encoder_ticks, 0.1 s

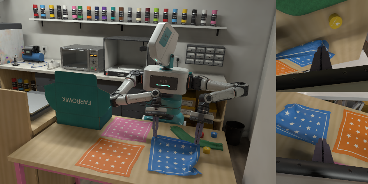R joints 69 14 -74 110 -148 94 71, 525 28 88, 67 14 -73, 21 -98 0, 2. L joints 103 65 -104 118 -109 64 -132, 527 273 86, 51 -8 -86, 16 99 1, 2. Torso joints 319. Base. Camera 1704 224 747, -92 -24 -32, -27 96 4
2838,2212,1201,3299,366,3117,2857,2,3215,2790,867,3386,805,2775,550,2,319,0,0,2048

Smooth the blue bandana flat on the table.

2849,2212,1157,3314,395,3126,2904,0,3213,2804,840,3418,799,2778,569,5,318,0,0,2048
